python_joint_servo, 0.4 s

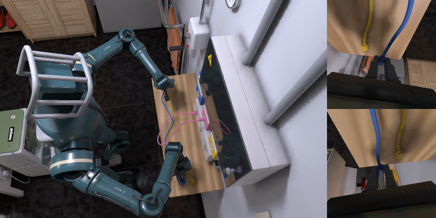R joints 89 37 -112 100 -116 95 -34, 472 -271 52, 13 -54 -83, 98 21 2, 16. L joints 85 43 -104 102 -119 99 -39, 473 294 68, 12 53 -84, -98 20 -1, 16. Torso joints 379. Base. Camera 336 -489 1289, 8 45 -89, 99 -15 1
right.servo_j([1.549, 0.644, -1.957, 1.753, -2.023, 1.660, -0.593])
right.gripper.move(0.016)
left.servo_j([1.484, 0.744, -1.812, 1.778, -2.078, 1.729, -0.684])
left.gripper.move(0.016)
torso.move(0.379)
base.move(0.000, 0.000, 0.000)

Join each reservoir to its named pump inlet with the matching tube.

right.servo_j([1.609, 0.696, -1.972, 1.878, -2.128, 1.551, -0.793])
right.gripper.move(0.000)
left.servo_j([1.582, 0.779, -1.791, 1.914, -2.111, 1.674, -0.915])
left.gripper.move(0.000)
